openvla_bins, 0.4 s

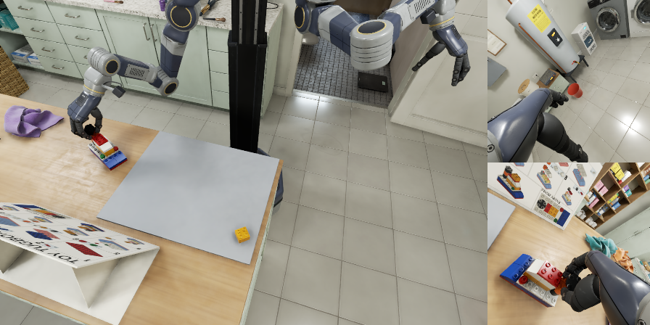R -501 -99 887, -12 63 77, -64 54 -54, 16, tips 14 33 122, 24 64 125, 6 64 125, -10 43 56, -22 42 51. L 596 -274 832, -2 65 76, -76 -50 41, 96, tips 15 12 123, 21 -106 124, 4 -106 125, -13 -107 122, -28 -104 102. Base. Camera 702, 2 -65 -76

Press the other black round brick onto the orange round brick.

128 126 125 128 128 128 3 128 128 128 128 128 128 128 128 128 128 128 128 128 128 128 127 128 128 128 128 128 255 128 128 128 128 128 128 128 128 128 128 128 128 128 128 128 128 128 128
